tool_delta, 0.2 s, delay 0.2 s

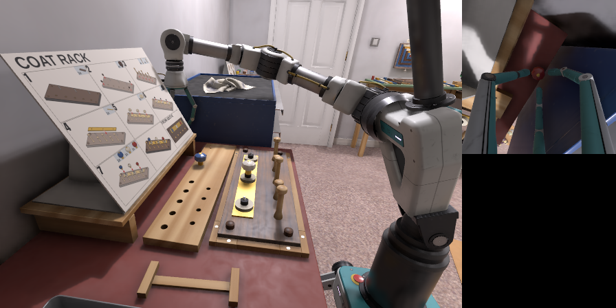R -189 300 875, 0 100 0, 15 0 99, 46, tips 0 -30 199, 25 14 200, -25 15 200. Base. Camera 362, 1 42 91, 100 -3 0

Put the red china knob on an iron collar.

R499499504500500500501t500500500i500500500m500500500 B500500500
